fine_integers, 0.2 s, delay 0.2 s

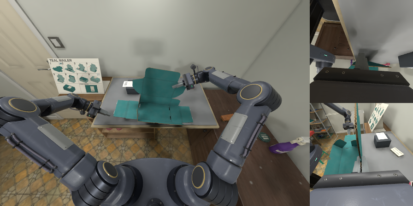R 584 -128 1120, -1 91 -42, 100 0 -1, 2. L 452 325 974, 0 -74 -67, 100 -1 1, 0. Base. Head 0 50. Camera 50 1 1586, 64 0 -77, 0 -100 0
58351,-12810,112005,-15239,-15168,-9546,246,45167,32490,97426,17303,17163,-7646,0,0,0,0,2,8785

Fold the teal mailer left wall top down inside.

58291,-12297,111581,-15515,-15187,-9310,12,45177,26903,97436,17196,17035,-7798,0,11,-2,-2,11,8780
